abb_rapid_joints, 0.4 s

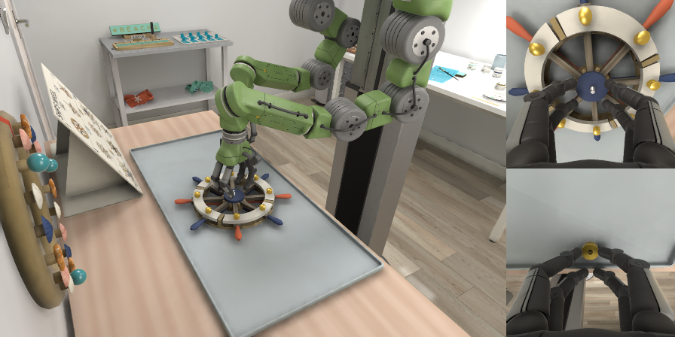R joints -1 -63 86 85 129 136 -140, 331 -195 30, 0 0 -100, 0 -100 0, 22, tips 19 -19 146, 18 19 147, -18 11 147, -18 -11 147. L joints -15 -7 71 47 124 143 -26, 510 80 57, 0 0 -100, 97 26 0, 40, tips 18 28 147, 18 -28 147, -18 -28 146, -18 27 147. Torso joints 658. Base. Camera 877 795 630, -43 -73 -54, -87 50 3
T_ROB_R: MoveAbsJ [-0.7,-63.5,85.8,84.5,129.0,136.0,-140.3], vmax, fine, tool0;
T_ROB_R: g_MoveTo 22.2;
T_ROB_R: Set_thumb [18.8,-19.4,146.4];
T_ROB_R: Set_index [18.4,18.8,147.1];
T_ROB_R: Set_middle [-18.4,11.2,146.7];
T_ROB_R: Set_ring [-18.4,-11.2,146.7];
T_ROB_L: MoveAbsJ [-15.3,-7.3,71.0,47.1,123.8,143.0,-26.0], vmax, fine, tool0;
T_ROB_L: g_MoveTo 39.5;
T_ROB_L: Set_thumb [18.5,27.7,146.7];
T_ROB_L: Set_index [18.4,-27.8,146.9];
T_ROB_L: Set_middle [-18.4,-27.7,146.4];
T_ROB_L: Set_ring [-18.4,27.4,146.9];
Set_torso [658.3];
Set_base [0.0,0.0,0.0];

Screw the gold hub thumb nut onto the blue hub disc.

T_ROB_R: MoveAbsJ [-0.6,-63.4,85.7,84.5,129.1,135.9,-140.2], vmax, fine, tool0;
T_ROB_R: g_MoveTo 12.1;
T_ROB_R: Set_thumb [18.8,-13.5,144.4];
T_ROB_R: Set_index [18.4,9.6,143.7];
T_ROB_R: Set_middle [-18.4,0.6,142.7];
T_ROB_R: Set_ring [-18.4,-0.6,142.7];
T_ROB_L: MoveAbsJ [-15.3,-7.3,73.7,45.4,121.9,145.5,-28.0], vmax, fine, tool0;
T_ROB_L: g_MoveTo 40.3;
T_ROB_L: Set_thumb [18.0,27.8,146.7];
T_ROB_L: Set_index [18.4,-27.8,146.7];
T_ROB_L: Set_middle [-18.4,-28.3,146.7];
T_ROB_L: Set_ring [-18.4,27.8,147.2];
Set_base [0.0,0.1,0.0];
